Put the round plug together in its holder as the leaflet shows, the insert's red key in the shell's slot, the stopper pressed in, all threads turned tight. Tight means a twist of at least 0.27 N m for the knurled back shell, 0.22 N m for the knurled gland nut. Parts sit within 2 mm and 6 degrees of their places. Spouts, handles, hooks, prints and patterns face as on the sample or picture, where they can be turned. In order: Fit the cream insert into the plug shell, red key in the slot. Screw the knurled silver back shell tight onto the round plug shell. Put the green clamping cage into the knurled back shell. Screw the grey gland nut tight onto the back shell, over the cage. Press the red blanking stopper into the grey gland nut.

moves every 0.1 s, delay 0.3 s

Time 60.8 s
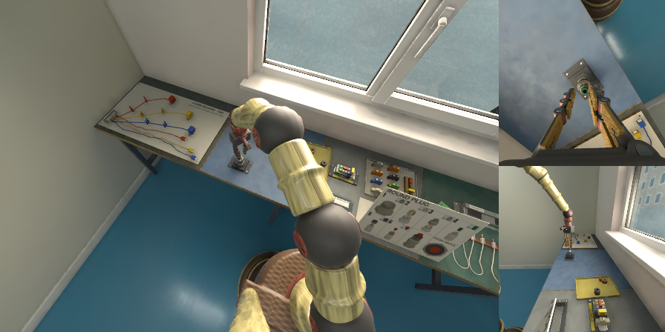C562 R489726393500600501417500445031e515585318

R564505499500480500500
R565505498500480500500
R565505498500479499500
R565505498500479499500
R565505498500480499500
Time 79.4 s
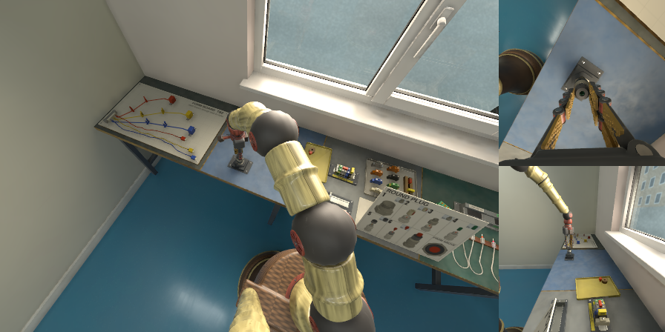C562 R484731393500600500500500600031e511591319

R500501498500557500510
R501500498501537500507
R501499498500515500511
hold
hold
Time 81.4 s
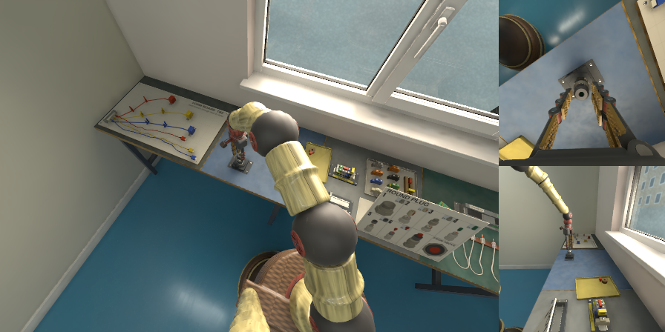C562 R484732393500600500425500566042e512591319

R501498499500440500500
R501498499500441500500
R500498498500441500500
R500498498500441500500
R500498498500441500500
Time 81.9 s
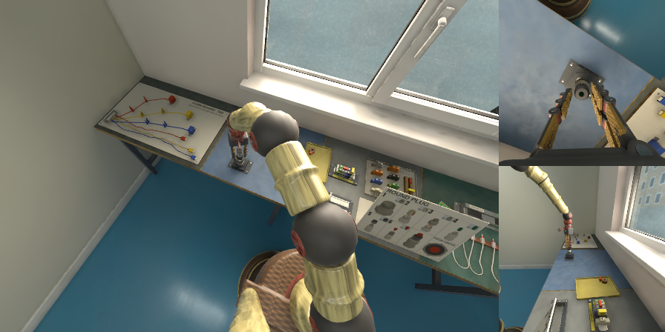C562 R484732393500600501406500465042e512591319

R501498499500441500500
R501498499500440500500
R501497499500440500500
R500497498500441500500
R500498498500441500500
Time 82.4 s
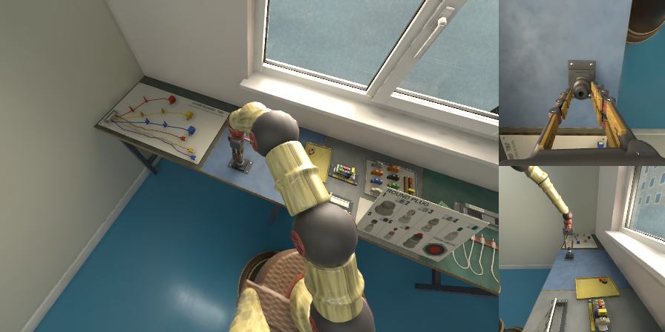C562 R484732393500600500485500401042e512591319

R500498498500441500500
R501498499500441500500
R501498499500440500484
R501498499500440500500
R500498498500445500480
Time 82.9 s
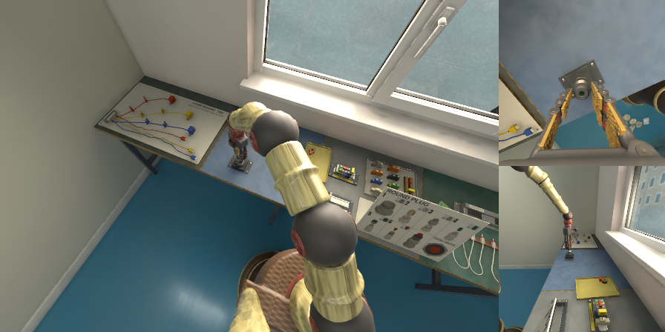C562 R484732393500600500579500439042e512591319

R500498498500465500500
R500498498500486500500
hold
Re498502505
hold
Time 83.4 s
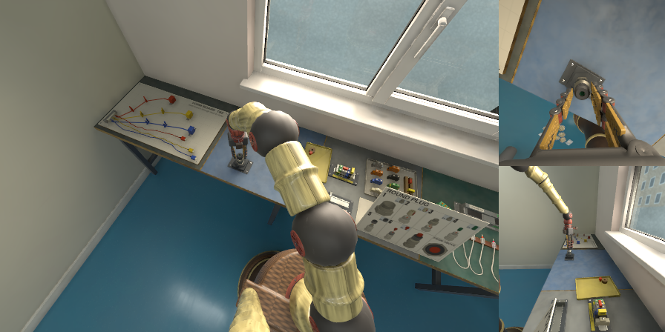C562 R484732393500600500598500519033e511591319

hold
hold
R501498499
R501499499
R501501499
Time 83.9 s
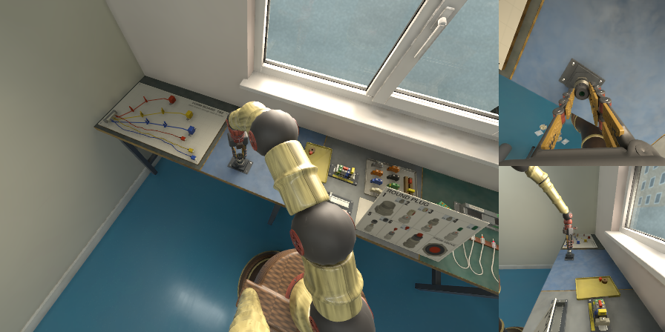C562 R484732393500600500598500520031e511591319

hold
hold
R500501499501524500500
R500501499501547500500
R500501499501559500500
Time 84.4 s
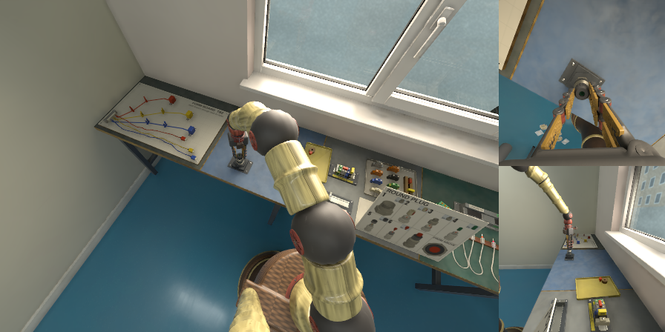C562 R484732393500600500598500520031e511591320

R501501499501560500500
R501501499500560500500
R501501499500560500500
R501501498500560500500
R501501498501560500500
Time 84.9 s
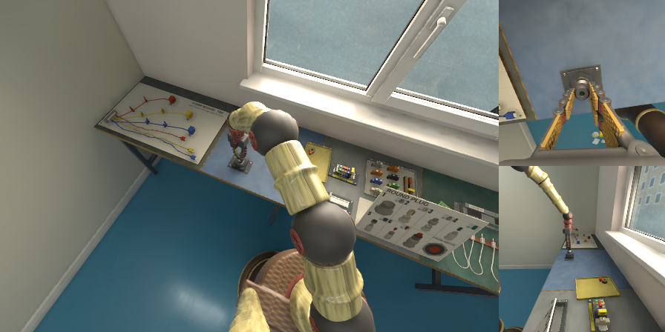C562 R484732393500600500573500431031e511591320

R501501498500560500500
R501501498500560500500
R501501498500560500500
R501501498500560500500
R500500498500561500500
